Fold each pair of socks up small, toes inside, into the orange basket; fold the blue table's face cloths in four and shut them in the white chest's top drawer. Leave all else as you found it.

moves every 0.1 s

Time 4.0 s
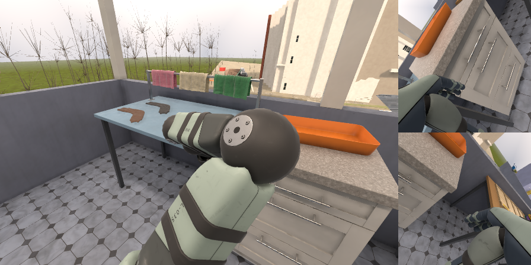C526 R603569289501600499584500554081t513490603i518589604m503590605r489590602e556519211 L515597358500600499416500446081t513510603i518411604m503411605r489410602e513525295 E557526

Re509483499 Le506487509
Re509483500 L500500499e506488510
R499500499e509483500 Le506488510
Re509483501 Le505488511
Re509484502 Le505488511
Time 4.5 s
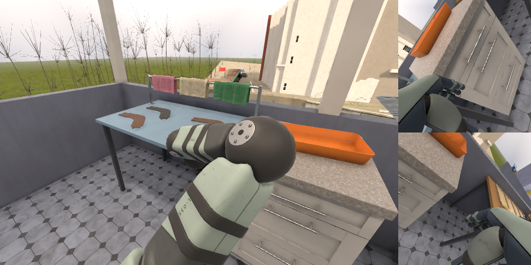C526 R603580290500600499584500554081t513490603i518589604m503590605r489590602e560521211 L515609358500600499416500446081t513510603i518411604m503411605r489410602e516529300 E557526

Re508484502 Le505489511
Re508485503 Le504489511
Re508485503 Le504490511
Re508485503 Le504490512
Re508485504 Le504490512
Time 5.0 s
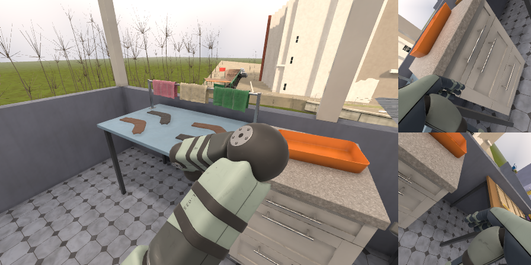C526 R603592289500600499584500554081t513490603i518589604m503590605r489590602e564523212 L515620358500600499416500446081t513510603i518411604m503411605r489410602e518535306 E557526

Re507485505 Le504491512
R499500498e507486505 Le504492512
Re507487505 Le503492512
Re507487505 Le503492512
Re507487506 Le503493511
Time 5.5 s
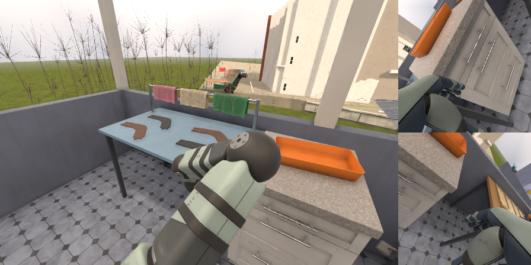C526 R603603289500600499584500554081t513490603i518589604m503590605r489590602e568527214 L515631358500600499416500446081t513510603i518411604m503411605r489410602e519541312 E557526

Re507488506 Le503494511
Re507488506 Le503494511
Re507488507 Le502494511
Re507488507 Le502494511
Re507489507 Le502495510
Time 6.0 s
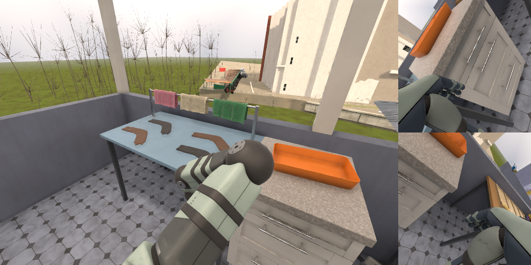C526 R603615289500600499584500554081t513490603i518589604m503590605r489590602e571531217 L515643358500600499416500446081t513510603i518411604m503411605r489410602e520549318 E557526

Re506489507 Le502496509
R499499498e506490507 Le502496509
Re506490507 Le502496508
Re506491508 Le502497507
Re505493507 Le501497506
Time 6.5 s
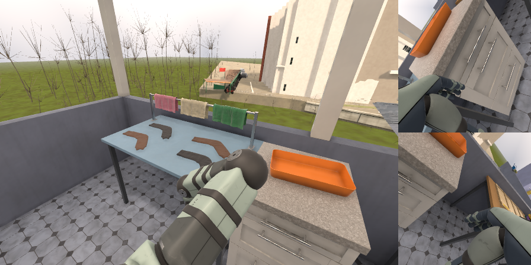C526 R603626289500600499584500554081t513490603i518589604m503590605r489590602e574536221 L515654358500600499416499446081t513510603i518411604m503411605r489410602e521557323 E557526

Re504494506 Le501497505
Re504495505 Le501498504
Re503495505 L499498498e501498503
Re503496504 Le501499502
Re503497504 Le501499502
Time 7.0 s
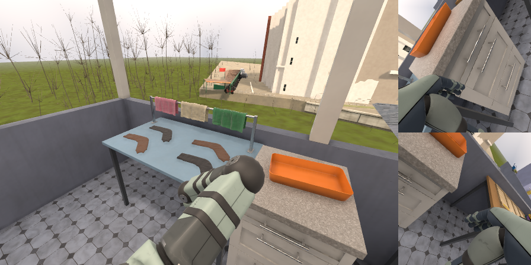C526 R603633289500600499584500554081t513490603i518589604m503590605r489590602e575540223 L515661357500600499416500446081t513510603i518411604m503411605r489410602e521562325 E557526

R500498499 L500498499
Re502498503 Le501499501
hold
hold
Re501500502 Le500500501
